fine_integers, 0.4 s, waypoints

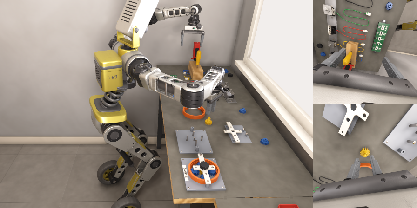R 367 -336 77, 0 0 -100, -90 -44 0, 30. L 499 129 270, 1 0 -100, -92 39 0, 110. Base. Camera -356 -1249 773, 36 78 -51, 92 -39 4
36688,-33553,7657,-26650,16591,-59,3035,49927,12887,27041,-17315,26121,-2,11000,0,0,0

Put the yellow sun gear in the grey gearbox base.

36678,-33542,2440,-26652,16594,-43,3035,49949,12865,27071,-17313,26120,-2,11000,-24,1,0
